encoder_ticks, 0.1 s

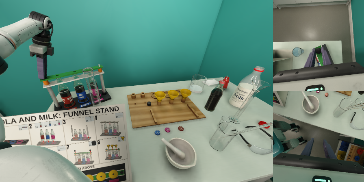R joints 126 58 -113 127 107 -74 11, 375 -194 196, 12 17 -98, 81 -59 0, 42. L joints 136 74 -130 44 -107 108 -77, 284 768 257, -28 22 -93, 60 80 1, 25. Torso joints 392. Base. Head 36 35. Camera 139 46 528, 66 48 -57, 59 -81 0
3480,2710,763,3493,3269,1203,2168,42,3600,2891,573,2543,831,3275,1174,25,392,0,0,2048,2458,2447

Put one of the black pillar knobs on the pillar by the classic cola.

3481,2696,766,3486,3275,1201,2173,42,3575,2897,571,2523,854,3251,1163,13,390,0,0,2048,2458,2447
